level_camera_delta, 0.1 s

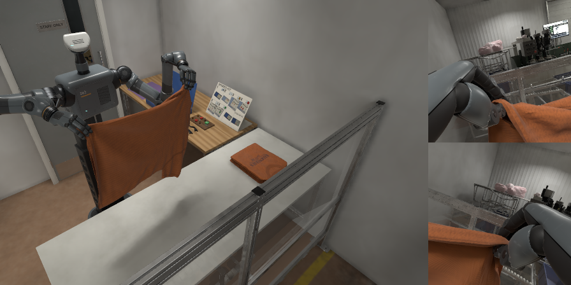R -507 677 952, 62 79 3, 65 -49 -57, 0, tips 18 47 120, 24 58 125, 6 56 124, -13 51 121. L -134 673 1376, -1 75 -66, -65 50 58, 0, tips 16 -44 121, 24 -56 126, 6 -53 125, -13 -48 121. Base. Camera 2195, 1 60 80, 100 -2 0

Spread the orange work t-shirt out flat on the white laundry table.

R500500499t503522488i498478490m500490495r500500500 L500500500500500500500t505475487i498524489m500510495r500500500 B520500490
